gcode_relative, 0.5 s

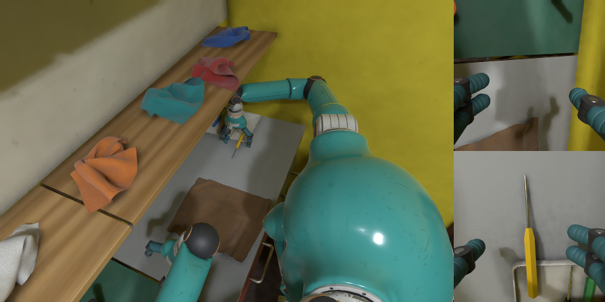R 368 -456 863, 1 0 -100, 99 -17 1, 81, tips 0 -53 146, 12 45 146, -12 45 145. L 437 123 951, 57 0 -82, 80 -20 56, 79, tips 0 49 145, 12 -47 147, -12 -48 147. Base. Camera 155 351 1659, 22 -67 -71, -97 -24 -7

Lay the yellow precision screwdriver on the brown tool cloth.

T1 G91 G1 X-0.5 Y-11.9 Z-0.3 A0.0 B0.0 C0.2 S42.5
T1 M100 (thumb) 0.0 15.2 -11.4
T1 M100 (index) 0.0 -19.3 -11.9
T1 M100 (middle) 0.0 -18.6 -11.1
T2 G91 G1 X0.0 Y0.0 Z0.0 A0.0 B0.0 C0.0 S79.4
